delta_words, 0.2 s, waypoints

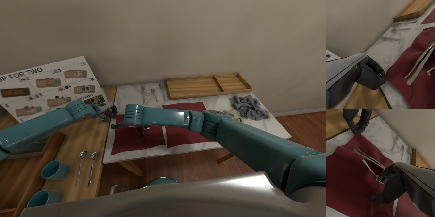R -104 528 258, 4 96 -27, 2 27 96, 48, tips 14 15 124, 21 77 125, 4 79 125. L -285 531 353, 9 100 2, -8 2 -100, 0, tips 16 -42 121, 21 -56 123, 4 -57 124. Base. Camera 1402, 0 79 61, 100 0 0

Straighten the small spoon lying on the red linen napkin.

R down 2 tipaway 0 open 1t500500500i500502500m500500500 L right 0 tipaway 0 open 1t500498499i500503499m500500500 B500500500
